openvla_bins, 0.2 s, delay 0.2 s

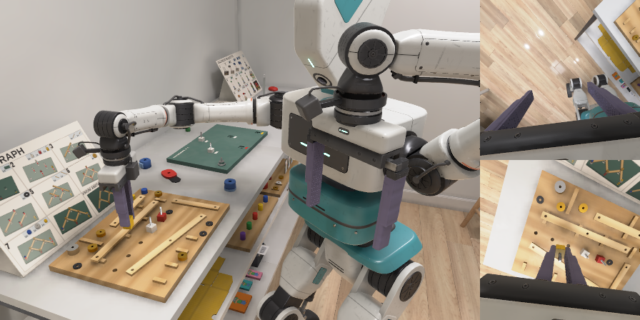R -294 152 958, 1 90 43, 10 -43 90, 21. L 165 91 584, 2 90 43, -56 -35 75, 128. Base. Camera 1442, -2 -90 -43

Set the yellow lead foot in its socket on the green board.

137 109 167 128 130 129 0 128 128 128 128 128 128 255 128 128 128
